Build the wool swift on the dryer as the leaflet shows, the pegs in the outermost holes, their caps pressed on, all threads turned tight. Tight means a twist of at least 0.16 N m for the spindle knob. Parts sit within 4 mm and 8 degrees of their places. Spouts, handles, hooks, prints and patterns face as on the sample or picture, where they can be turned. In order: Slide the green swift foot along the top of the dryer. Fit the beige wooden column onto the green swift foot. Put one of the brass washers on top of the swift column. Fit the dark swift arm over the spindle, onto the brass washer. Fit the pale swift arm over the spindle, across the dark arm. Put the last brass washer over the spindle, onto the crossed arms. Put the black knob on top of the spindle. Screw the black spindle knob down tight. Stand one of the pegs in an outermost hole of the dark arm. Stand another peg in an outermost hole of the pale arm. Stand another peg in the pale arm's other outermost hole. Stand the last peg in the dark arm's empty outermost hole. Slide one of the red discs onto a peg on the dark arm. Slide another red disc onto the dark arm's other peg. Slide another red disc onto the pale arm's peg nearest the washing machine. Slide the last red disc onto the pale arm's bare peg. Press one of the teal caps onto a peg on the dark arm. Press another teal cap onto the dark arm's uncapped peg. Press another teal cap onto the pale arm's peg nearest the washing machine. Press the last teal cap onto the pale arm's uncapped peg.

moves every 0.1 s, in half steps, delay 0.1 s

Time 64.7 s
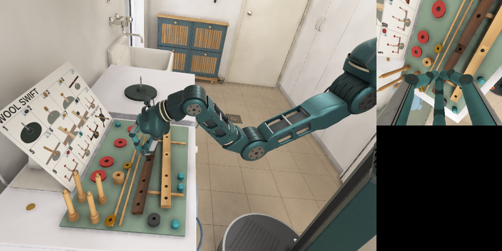C536 R474623380469595505594531488005t500490653i509505652m491505652e562613381

B551497434
B557496426
R501500504 B561495420
B563495419
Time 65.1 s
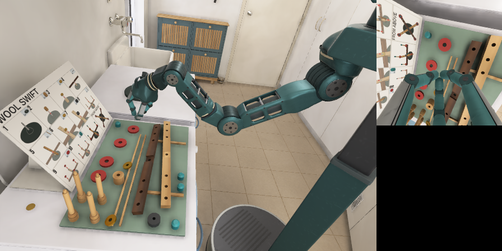C536 R462623429471595511590531470005t500490653i509505652m491505652e549613411

B564495418
B564495419
B562495421
B558496425
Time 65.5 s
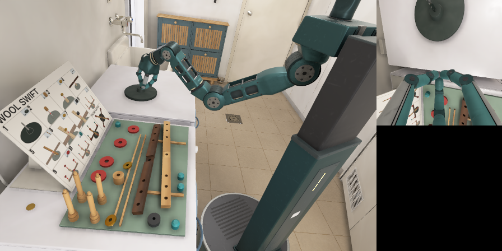C536 R460623491475595517581531449005t500490653i509505652m491505652e541613453

B553496432
B548497439
B542497447
B533498459
